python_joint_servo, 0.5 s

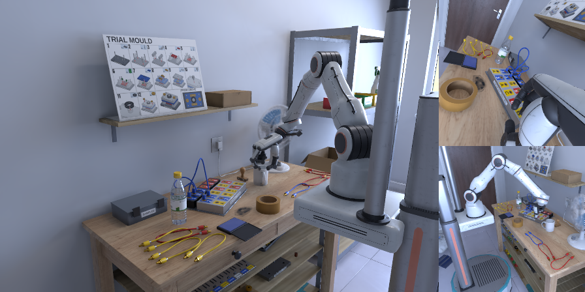R joints 38 39 98 -109 -77 76, 554 -178 124, -1 16 -99, 51 85 13, 13, tips 24 42 155, 25 91 157, 9 62 106, -14 57 94, -30 55 85. Torso joints 555. Base. Camera -311 1085 641, 65 -71 -25, -74 -67 0
arm.servo_j([0.655, 0.681, 1.708, -1.901, -1.351, 1.333])
arm.gripper.move(0.013)
arm.move_thumb(0.024, 0.042, 0.155)
arm.move_index(0.025, 0.091, 0.157)
arm.move_middle(0.009, 0.062, 0.106)
arm.move_ring(-0.014, 0.057, 0.094)
arm.move_little(-0.030, 0.055, 0.085)
torso.move(0.555)
base.move(0.000, 0.000, 0.000)

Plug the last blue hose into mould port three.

arm.servo_j([0.733, 0.686, 1.759, -1.960, -1.200, 1.539])
arm.move_index(0.024, 0.091, 0.157)
